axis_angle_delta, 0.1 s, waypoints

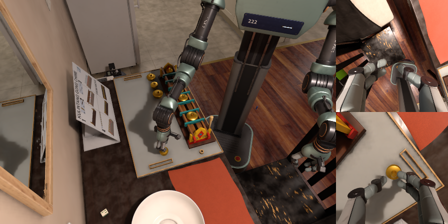R 539 -325 830, 0 0 -100, 100 -4 0, 21, tips 0 -20 146, 12 19 146, -12 19 146. L 523 260 967, -1 1 -100, 8 -100 -1, 24, tips 0 21 145, 12 -20 147, -12 -20 146. Base. Camera 1083 -114 1800, -60 -21 -77, -33 94 0

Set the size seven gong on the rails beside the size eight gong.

right position: 0.2 -0.1 -0.2; rotation: -0.22 -0.74 0.63 0.6; gripper: 2.3; thumb: 0.0 0.0 0.0; index: 0.0 0.0 0.0; middle: 0.0 0.0 0.0
left position: -0.1 0.0 0.0; gripper: 2.4; thumb: 0.0 0.0 0.0; index: 0.0 -0.1 0.0; middle: 0.0 0.0 0.0
base: 0.0 0.0 0.0
